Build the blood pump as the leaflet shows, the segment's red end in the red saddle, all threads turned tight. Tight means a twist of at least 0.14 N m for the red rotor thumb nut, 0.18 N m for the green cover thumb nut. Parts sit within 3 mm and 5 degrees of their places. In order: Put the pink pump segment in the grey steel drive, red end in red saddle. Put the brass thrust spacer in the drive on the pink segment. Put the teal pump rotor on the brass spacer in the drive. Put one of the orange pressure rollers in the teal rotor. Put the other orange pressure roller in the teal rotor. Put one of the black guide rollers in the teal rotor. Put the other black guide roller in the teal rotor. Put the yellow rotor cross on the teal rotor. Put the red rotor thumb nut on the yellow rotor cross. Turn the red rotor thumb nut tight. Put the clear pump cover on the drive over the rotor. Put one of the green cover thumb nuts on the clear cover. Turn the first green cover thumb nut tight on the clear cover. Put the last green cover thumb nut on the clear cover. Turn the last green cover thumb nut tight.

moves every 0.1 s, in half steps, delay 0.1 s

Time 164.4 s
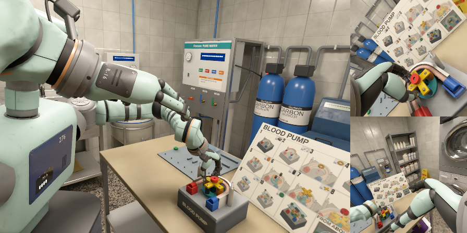C517 R493521329522556580596503471081t513490603i518589604m503590605e438532239 L536597398500600500418500443033t512482604i519435606m506438605e490554454

L537498491i501504499m500501500
L518496532t500501500
L486496562
L462498551i500499500
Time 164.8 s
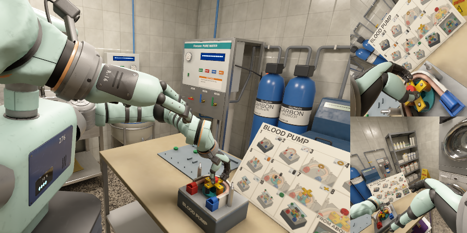C517 R494521327522556580596504471081t513490603i518589604m503590605e437532239 L540597401500600500418500443036t516488605i520439605m506438605e489556456

L455498512
L476498469
L512498440
L536498453e521516447
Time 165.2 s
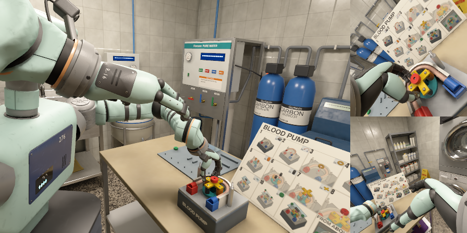C517 R494521329522556580596503471081t513490603i518589604m503590605e438532239 L536597398500600500418500443035t513483604i520435605m505437605e490554454

L537498491i500504500
L516496532i500501500
L486496562
L462496551
